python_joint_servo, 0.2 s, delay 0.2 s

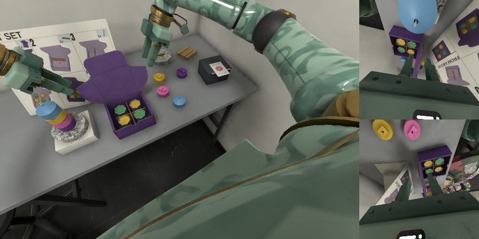R joints 84 41 -68 80 130 -99 -20, 567 -181 201, 4 48 -87, -100 6 -1, 44. L joints 81 25 -62 72 125 -104 -17, 573 86 198, -2 -50 -86, 100 -5 1, 30. Torso joints 346. Base. Camera 122 -37 518, 45 -28 -85, -53 -85 0
right.servo_j([1.467, 0.711, -1.192, 1.389, 2.270, -1.720, -0.348])
right.gripper.move(0.044)
left.servo_j([1.416, 0.444, -1.078, 1.264, 2.190, -1.813, -0.302])
left.gripper.move(0.030)
torso.move(0.346)
base.move(0.000, 0.000, 0.000)

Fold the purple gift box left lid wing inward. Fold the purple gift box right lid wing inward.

right.servo_j([1.400, 0.667, -1.198, 1.397, 2.178, -1.638, -0.363])
right.gripper.move(0.031)
left.servo_j([1.366, 0.369, -1.084, 1.193, 2.105, -1.753, -0.365])
